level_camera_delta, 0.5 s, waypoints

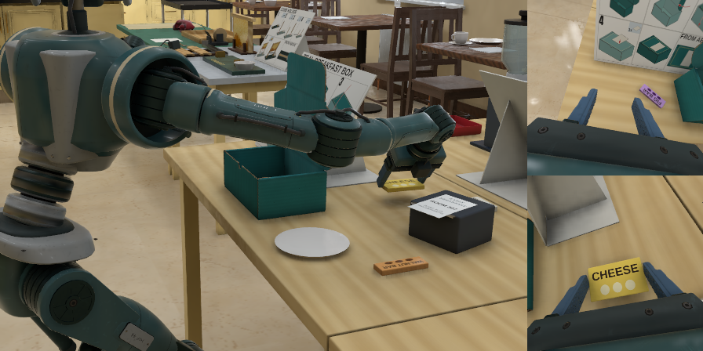R 311 492 1505, -17 77 62, 97 0 26, 89. L -186 386 1842, 71 67 19, 26 0 -97, 58. Base. Camera 543, 0 31 95, 100 0 0

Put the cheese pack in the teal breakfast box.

R500387499500500500496 L500500500
